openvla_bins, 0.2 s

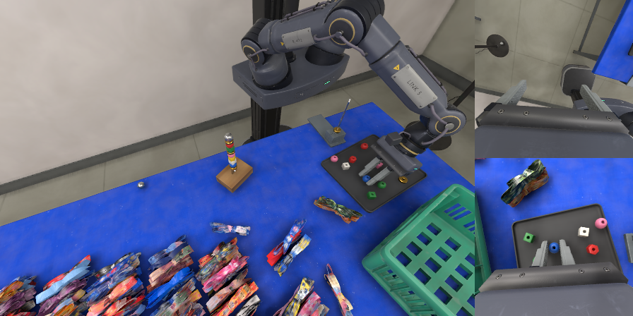R 390 58 647, -40 67 62, -35 -74 58, 23. L 766 -496 646, 8 59 80, -86 45 -25, 110. Base. Camera 607, -8 -59 -80

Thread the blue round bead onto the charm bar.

128 128 128 128 128 128 40 128 128 128 128 128 128 255 128 128 128
